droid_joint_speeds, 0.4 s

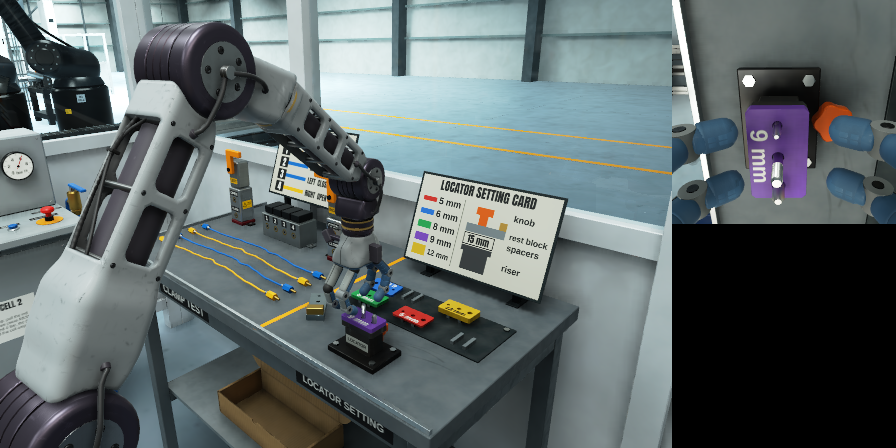R joints -8 28 100 0 52 7, 836 78 100, 0 0 -100, 100 2 0, 53, tips 19 -34 134, 18 34 134, -18 35 134, -18 -34 134. Torso joints 398. Base. Camera 195 -536 588, 65 68 -34, 71 -70 -3

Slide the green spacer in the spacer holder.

[-0.14, 0.31, -0.71, 0.00, 0.40, 0.16, 0.58, 0.000, 0.000, 0.000, 0.000, 0.000, 0.000, 0.000, 0.000, 0.000, 0.000, 0.000, 0.000, 0.000, 0.000, 0.000, 0.000]
